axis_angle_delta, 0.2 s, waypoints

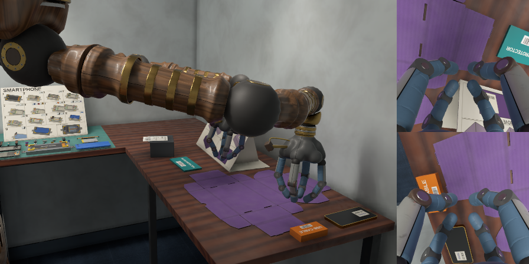R 756 -360 87, -13 -6 -99, 89 44 -14, 34, tips 0 -26 179, 27 0 179, 0 28 179, -28 0 179. L 775 52 93, -13 17 -98, -83 53 20, 30, tips 0 25 179, 24 0 179, 0 -24 179, -24 0 178. Base. Camera -21 -1053 538, 51 82 -25, 85 -52 1

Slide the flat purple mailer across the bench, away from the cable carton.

right position: -0.5 1.4 0.3; rotation: -0.36 0.63 -0.69 2.1; gripper: 2.3; thumb: 0.0 0.7 -0.4; index: -1.0 0.0 -0.4; middle: 0.0 -1.0 -0.5; ring: 1.0 0.0 -0.4
left position: 0.0 0.0 0.0; gripper: 3.0; thumb: 0.0 0.0 0.0; index: 0.0 0.0 0.0; middle: 0.0 0.0 0.0; ring: 0.0 0.0 0.0
base: 0.0 0.0 0.0
